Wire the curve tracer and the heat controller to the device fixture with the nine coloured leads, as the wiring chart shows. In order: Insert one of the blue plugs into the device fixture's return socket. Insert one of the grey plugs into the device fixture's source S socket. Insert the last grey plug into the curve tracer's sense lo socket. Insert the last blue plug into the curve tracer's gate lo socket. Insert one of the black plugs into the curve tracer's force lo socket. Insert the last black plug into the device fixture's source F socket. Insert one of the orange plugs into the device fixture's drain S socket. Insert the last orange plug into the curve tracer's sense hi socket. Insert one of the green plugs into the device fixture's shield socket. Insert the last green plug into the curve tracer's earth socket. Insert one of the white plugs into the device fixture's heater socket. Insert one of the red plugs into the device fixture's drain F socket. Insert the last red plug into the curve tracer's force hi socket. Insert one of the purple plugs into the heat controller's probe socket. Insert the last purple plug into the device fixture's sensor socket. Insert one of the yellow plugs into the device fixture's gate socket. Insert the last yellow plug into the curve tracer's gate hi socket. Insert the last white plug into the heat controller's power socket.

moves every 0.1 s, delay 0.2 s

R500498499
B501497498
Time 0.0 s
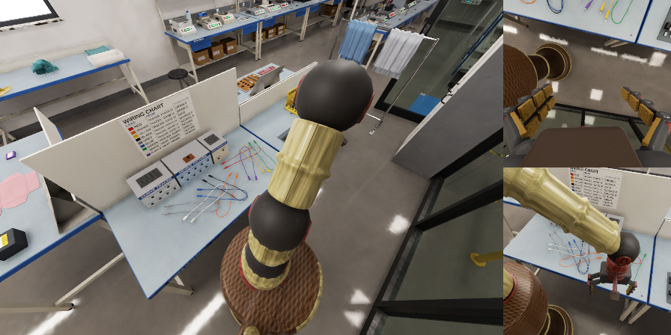C553 R573667387500600500552500586132e530539312 E441552

B502489493
B504479486
B506469479
B507460474
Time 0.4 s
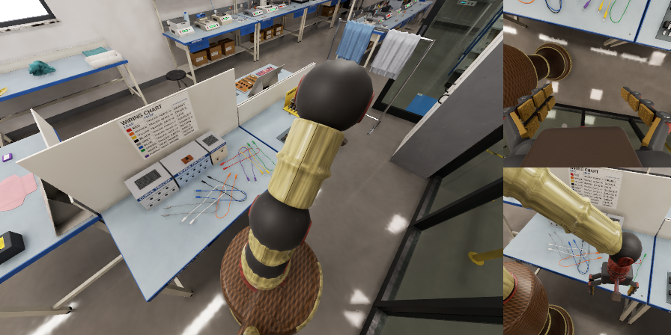C552 R574666388500600500552500586132e532539315 E441552

B508453470
R501500500 B509449466
B509447465
B509447465
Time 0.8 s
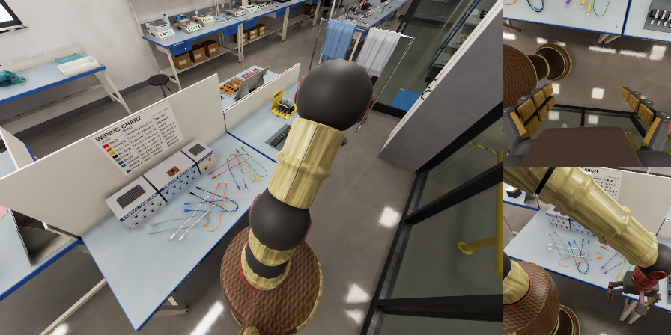C553 R574667387500600499552500586132e531539313 E441552

B509449467
B508454470
B507461475
B505470481
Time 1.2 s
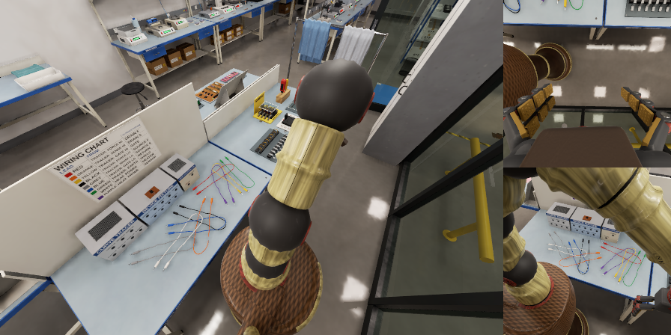C553 R573667386500600499552501586132e530539311 E441552

B503481487
B502492494
hold
hold
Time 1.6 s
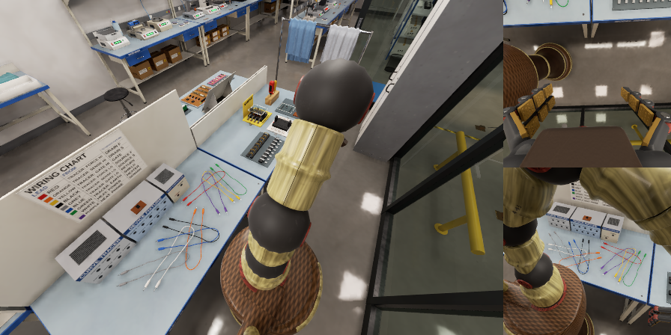C553 R572667385500600499552501586132e529539309 E441552

hold
hold
hold
hold
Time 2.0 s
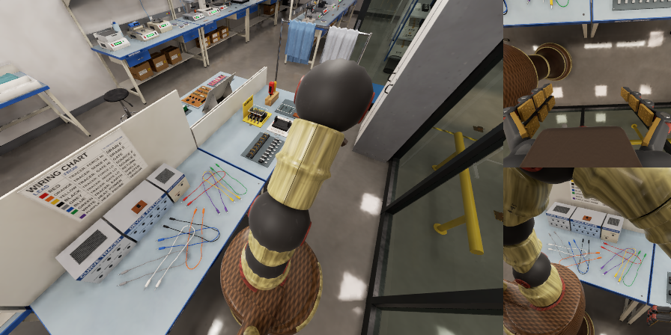C553 R574667387500600499552500586132e531539313 E441552

hold
hold
R500498498 E506501
E526505
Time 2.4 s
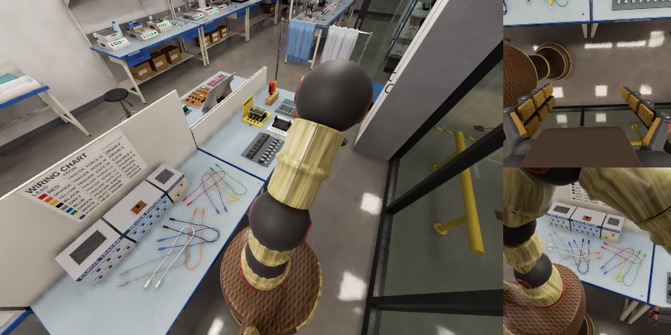C553 R573667386500600499552500586132e530539312 E441552

E557511
R500499499 E591517
E619522
E636525
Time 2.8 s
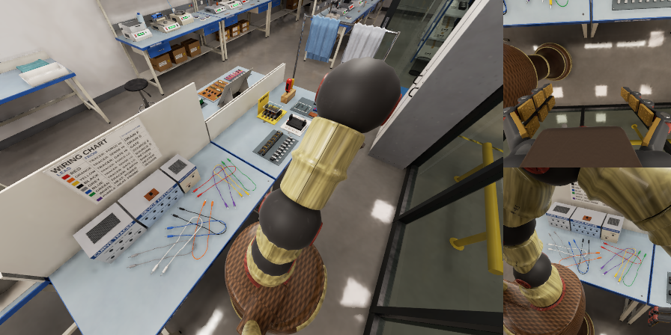C555 R602666370500600499567501574132e546539305 E452555

E640525
E630524
E607520
E573513
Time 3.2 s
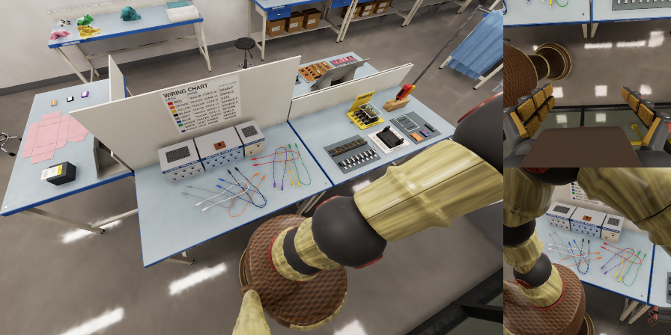C561 R662664292500600500597500525132e579536269 E485561

hold
hold
hold
hold
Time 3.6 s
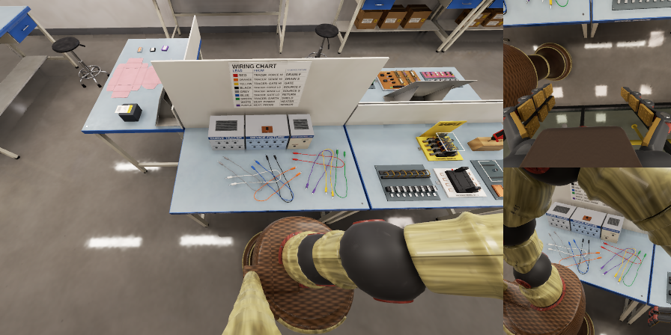C563 R672664250500600500600500500132e586536249 E500563

hold
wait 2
R491503507500500500460
R481508515500500500460
R471513525500499500460
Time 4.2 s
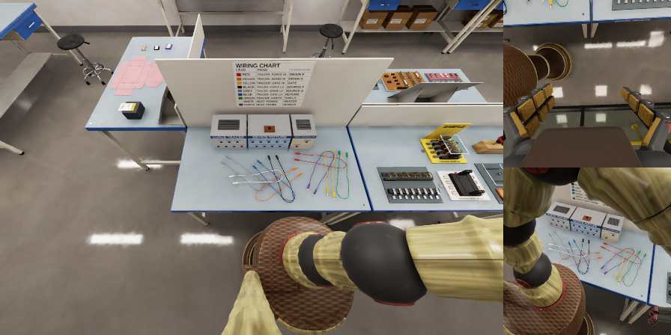C563 R671664251499600500600501500132e585536249 E500563

R464516531500498500500
R462518534500496500500
R462519534501495500460
R462519533501495500460
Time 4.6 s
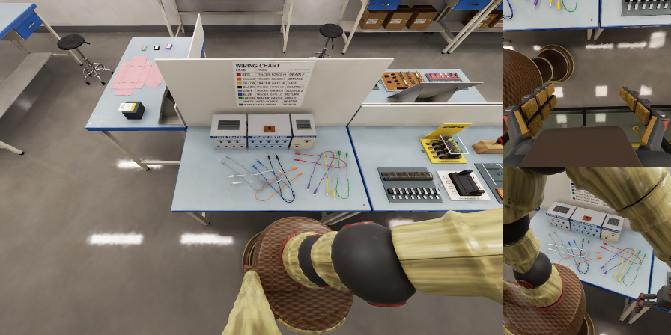C563 R657671263500600499600500503120e579534252 E500563

R462519532501494501460
R462518533501494501460
R462519533501494501460
R461519533502493501460
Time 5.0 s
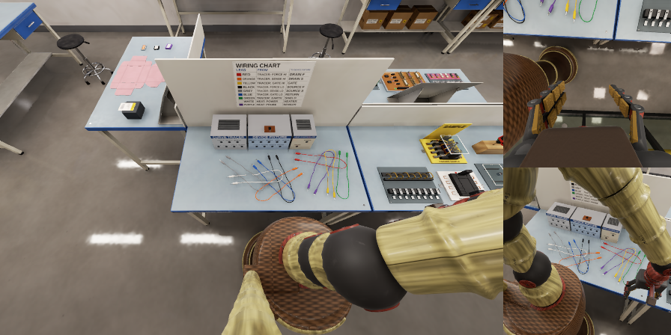C563 R642680278500600498599500511084e574535257 E500563

R461519533502493501460
R461518534501493500461
R461519534501494500500
R461519534502494501500
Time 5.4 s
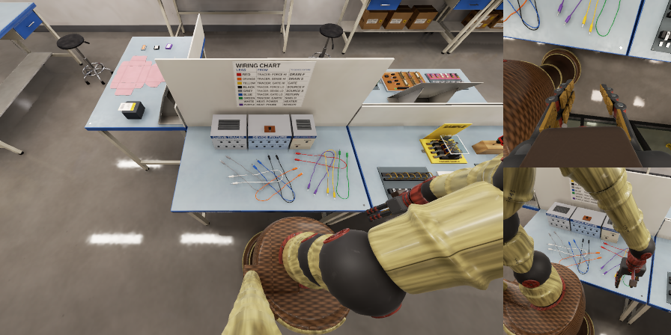C563 R625689292500600498598500521047e572536262 E500563

R462519533502493501500
R462518533501493501500
R461519533501494501500
R461519534502494501500
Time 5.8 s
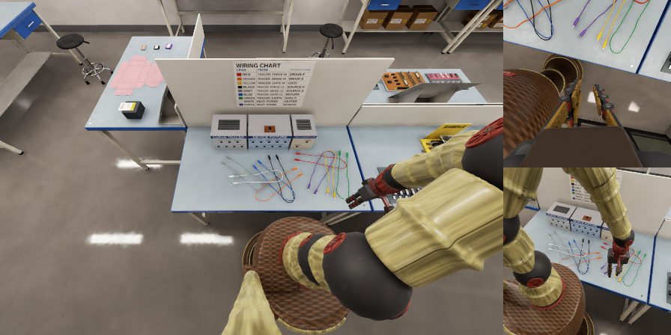C563 R609698307500600498595500530026e571539271 E500563

R462518534502493501500
R461519534501493501500
R461519534501494501500
R461519534502494501500
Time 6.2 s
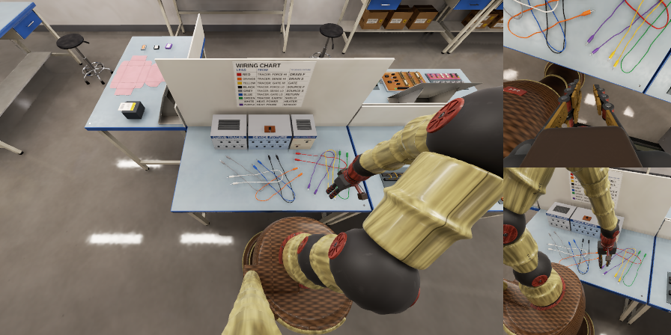C563 R593706321501600498592500539026e569544283 E500563

R462519533502493501500
R462518533502493501500
R462518534501494501500
R462519534501494501500
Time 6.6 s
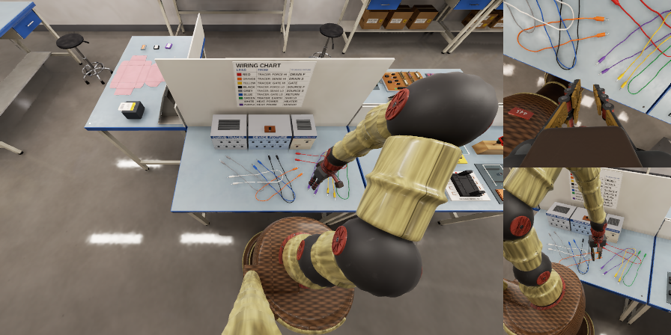C563 R577715336501600499588499548026e563550297 E500563

R462520534501493502500
R462519534501493502500
R462519534501494501500
R462519534501494501500
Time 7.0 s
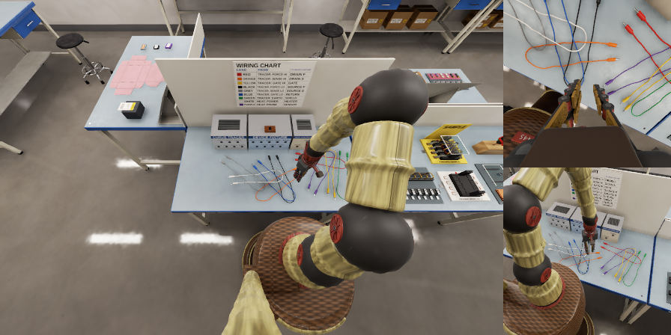C564 R561724350501600499583500556026e555559310 E500563

R462519533501493501500
R462518534501493501500
R463518534502494501500
R463519534502494501500
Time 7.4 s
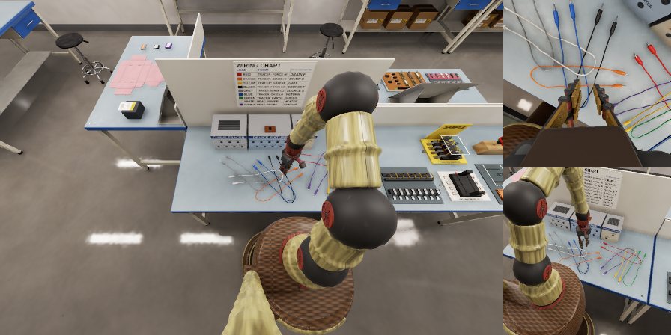C564 R545733365501600499577500564026e545569321 E500563

R463519534501494501500
R464519534501496501500
R465519534501497501500
R468519530
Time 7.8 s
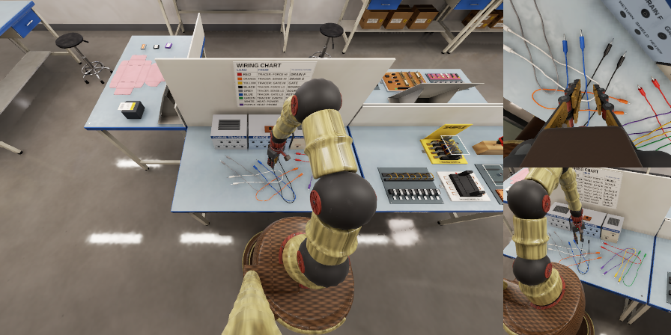C564 R529741379501600499572500569026e535580330 E500563

R472517525501498501500
R481513518
R489509511
R496504505
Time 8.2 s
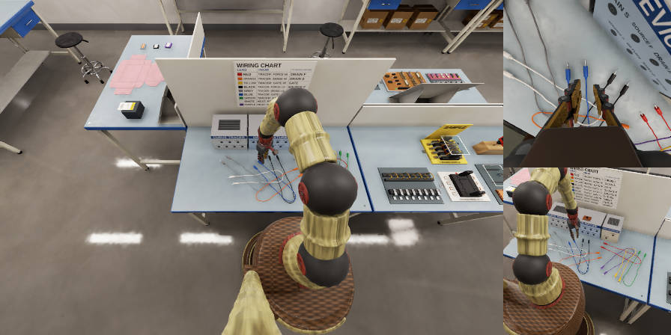C564 R517749390501600499570500571026e528591335 E500563

hold
hold
hold
hold
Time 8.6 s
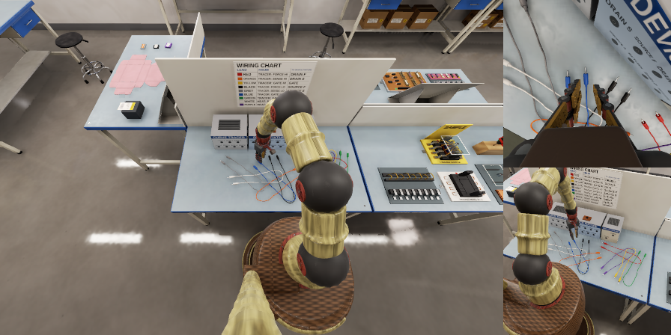C564 R516751391501600500570500571026e527592337 E500563

hold
R501497499
hold
R502497499
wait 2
